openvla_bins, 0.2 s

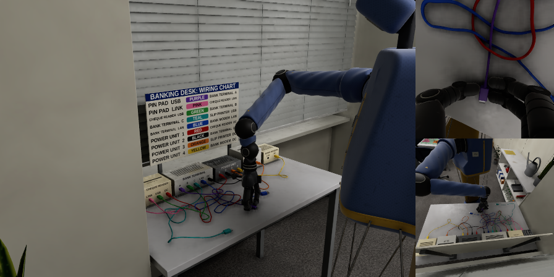R 190 307 1452, 4 97 22, 41 -22 89, 14, tips 0 -20 158, 15 15 158, -15 17 160. Camera 721, -2 -96 -29

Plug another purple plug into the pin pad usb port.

128 128 128 128 128 128 24 128 128 128 128 126 127 128 128 128
